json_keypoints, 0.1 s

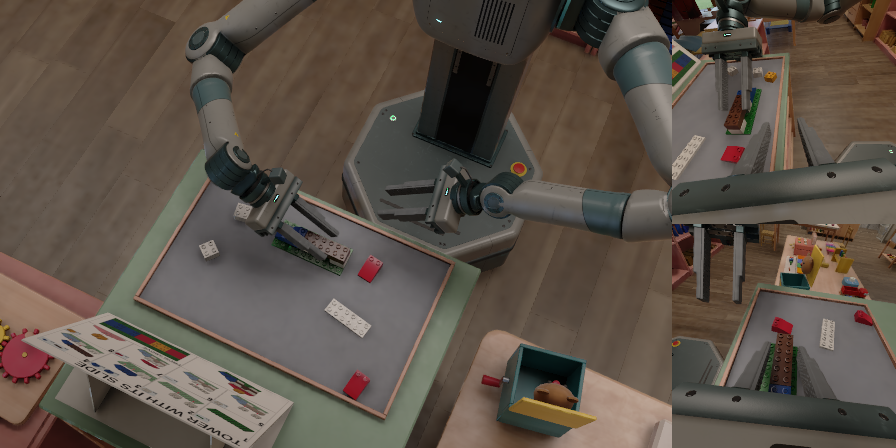R 605 -95 842, 0 79 -61, 100 0 0, 46. L 479 -12 873, 11 -79 -60, -99 -14 0, 46. Base. Camera 1205 196 2365, -39 -17 -91, -43 90 1
{"right": {"points": [605.0, -190.0, 914.9, 572.5, -94.7, 841.9, 638.0, -95.0, 841.8]}, "left": {"points": [465.6, 83.3, 944.8, 446.6, -16.3, 872.6, 512.1, -6.7, 872.5]}, "base": [0.0, 0.0, 0.000]}

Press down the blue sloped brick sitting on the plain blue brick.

{"right": {"points": [604.5, -199.2, 933.6, 572.1, -105.0, 859.0, 637.7, -105.3, 859.0]}, "left": {"points": [465.4, 83.3, 944.6, 446.4, -16.3, 872.3, 511.9, -6.7, 872.3]}}
